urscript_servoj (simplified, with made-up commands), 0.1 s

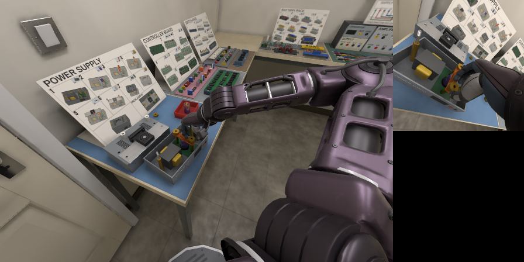R joints 133 69 -140 132 67 -47 49, 428 -208 94, 0 0 -100, 93 36 0, 26, tips 12 20 105, 20 58 106, 5 58 105, -8 34 52, -18 33 47. Torso joints 599. Base. Head -31 46. Camera 119 -45 481, 60 -36 -72, -51 -86 0
servoj([2.3211, 1.2087, -2.4363, 2.3062, 1.1657, -0.8140, 0.8627])
rq_move(174)
set_thumb([0.012, 0.020, 0.105])
set_index([0.020, 0.058, 0.106])
set_middle([0.005, 0.058, 0.105])
set_ring([-0.008, 0.034, 0.052])
set_little([-0.018, 0.033, 0.047])
set_torso([0.599])
set_base([0.000, 0.000, 0.0000])
set_head([-0.5375, 0.7979])

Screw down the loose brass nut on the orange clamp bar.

servoj([2.1463, 1.2770, -2.2344, 2.1567, 1.6074, -0.7556, 0.0632])
rq_move(175)
set_index([0.020, 0.058, 0.105])
set_ring([-0.008, 0.033, 0.054])
set_torso([0.600])
set_base([0.000, 0.000, -0.0004])
